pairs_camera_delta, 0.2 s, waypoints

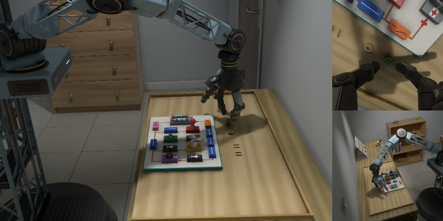R 234 6 1433, 6 90 43, -47 -35 81, 33, tips 0 -29 176, 30 124 157, 0 27 178, -30 124 157. Base. Camera 708, -6 -90 -43

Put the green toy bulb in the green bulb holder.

position x=+1 y=+14 z=+8 grip=-10 thumb thumb_x=+0 thumb_y=+5 thumb_z=+0 index index_x=+0 index_y=+0 index_z=+0 middle middle_x=+0 middle_y=-5 middle_z=+0 ring ring_x=+0 ring_y=+0 ring_z=+0 | base forward=+0 left=+0 turn_left=+0.0
